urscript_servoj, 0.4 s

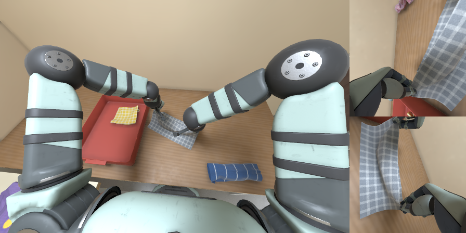R joints 130 -2 48 122 54 6 14, 416 -71 100, -16 -25 -96, 98 9 -18, 0, tips 13 37 105, 16 45 106, 4 35 103, -8 36 47. L joints 124 15 41 107 48 11 -39, 525 151 101, -2 42 -91, -89 41 21, 0, tips 14 -35 106, 20 -44 106, 5 -38 105, -8 -36 47. Torso joints 715. Base. Head 5 55. Camera 127 7 638, 57 5 -82, 9 -100 0
servoj([2.2773, -0.0370, 0.8300, 2.1321, 0.9462, 0.1102, 0.2374]) # right
rq_move(255) # right
set_thumb([0.013, 0.037, 0.105]) # right
set_index([0.016, 0.045, 0.106]) # right
set_middle([0.004, 0.035, 0.103]) # right
set_ring([-0.008, 0.036, 0.047]) # right
servoj([2.1600, 0.2653, 0.7201, 1.8614, 0.8292, 0.1861, -0.6780]) # left
rq_move(255) # left
set_thumb([0.014, -0.035, 0.106]) # left
set_index([0.020, -0.044, 0.106]) # left
set_middle([0.005, -0.038, 0.105]) # left
set_ring([-0.008, -0.036, 0.047]) # left
set_torso([0.715])
set_base([0.000, 0.000, 0.0000])
set_head([0.0877, 0.9606])

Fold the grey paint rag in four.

servoj([2.1881, -0.0123, 0.7593, 1.9884, 0.8851, 0.0366, 0.0744]) # right
set_thumb([0.015, 0.058, 0.095]) # right
set_index([0.016, 0.031, 0.100]) # right
set_middle([0.004, 0.030, 0.099]) # right
set_ring([-0.008, 0.035, 0.048]) # right
servoj([2.0602, 0.1609, 0.7034, 1.6471, 0.8334, 0.0403, -0.7526]) # left
rq_move(253) # left
set_thumb([0.015, -0.059, 0.095]) # left
set_index([0.016, -0.028, 0.099]) # left
set_middle([0.003, -0.028, 0.099]) # left
set_base([0.000, 0.000, -0.0002])
